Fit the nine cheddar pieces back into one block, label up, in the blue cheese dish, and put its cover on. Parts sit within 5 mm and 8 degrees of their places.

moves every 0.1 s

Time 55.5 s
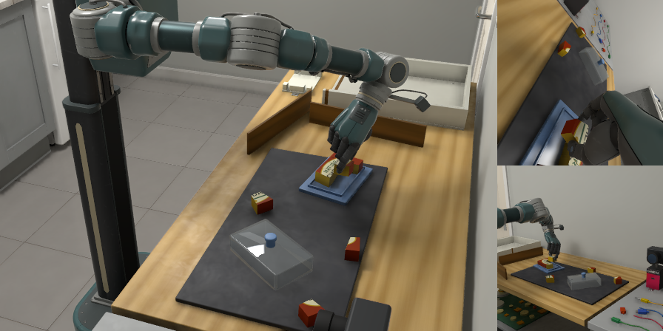C532 R554673528477597513448499414016t515526624i515570625m506545563r490542556l478541551e503601521

R499508502
R497510501500500500500
R496512502
R497511502
R499509502
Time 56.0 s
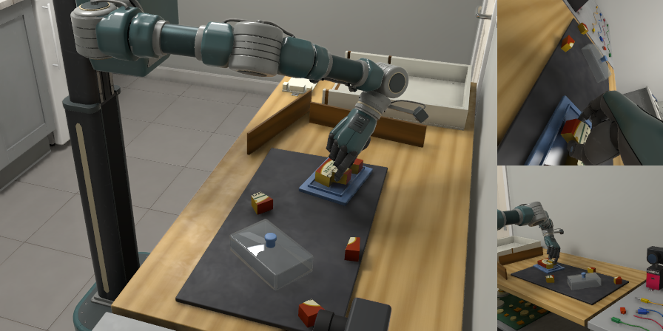C532 R554679529475596512448497415016t515526624i515570625m506545563r490542556l478541551e504605523

R499506501
R499503501
hold
hold
hold
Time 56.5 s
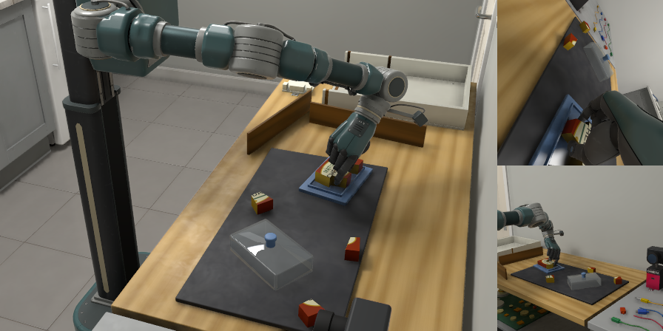C532 R554681529475596512448497415016t515526624i515570625m506545563r490542556l478541551e504607523

R499500501t501505499i500495499
Rt499500500i500499500
Rt500499500i500501500
Rt500498500i500502500
Rt500498500i500502500
R499499501t500497500i500503500
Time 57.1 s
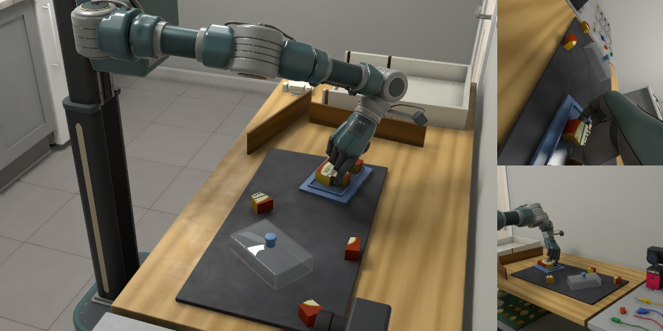C532 R554681529475596512448497415020t515523624i515572625m506545563r490542556l478541551e504607523

R499494501t500492500i500507500m500499504r500500503l500500502
R499487501t500492500i500506500m500499507r500499504l500499503
R499479500m500498507r500497505l500498506
R497474496500498500500m500500506r500499505
R493478481499494499500m500500504r500500504l500500503
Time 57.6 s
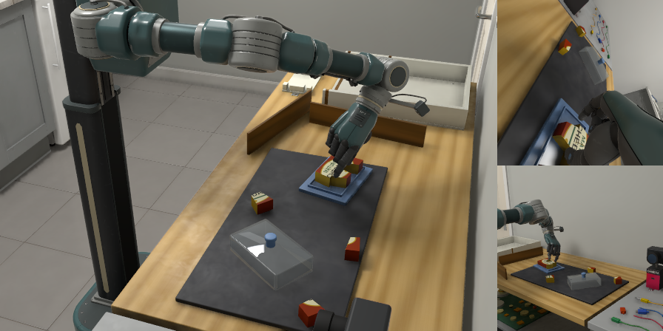C532 R554675528475596512448497414031t515515624i515579625m506543570r490540561l478540556e503602521

R488487464499489497500m500501503r500501503l501500502
R485495450499485496500r500500502
R483498444499483496500m500500501r500500502
R482499443499482496500l500500501
R482499443499481495500r500500501e466484458
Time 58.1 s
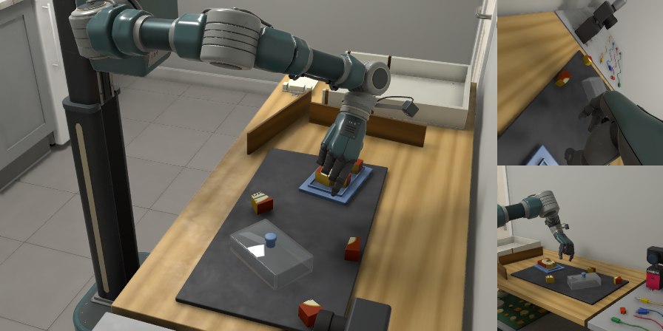C532 R546670502480598504473499404032t515515624i515579625m506544574r490541565l479539559e491591498

R482499443499481495500
R482499443500482495500e457498458
R482499442500482495500e451508457
R482500442500482495500e447513460
R482499442500482495500
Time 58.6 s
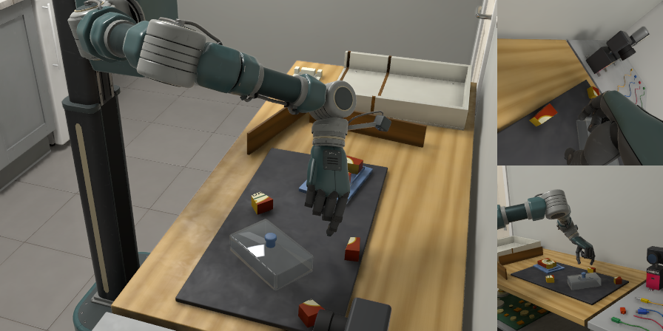C532 R538670470488599499507500400032t515515624i515579625m506543574r490540566l479539559e466590476

R482499442501482495500
R483499442501482495500e448513477
R482502443501482495500e452515482
R484505448501484496500e460514488
R487506456501487496500e472510493
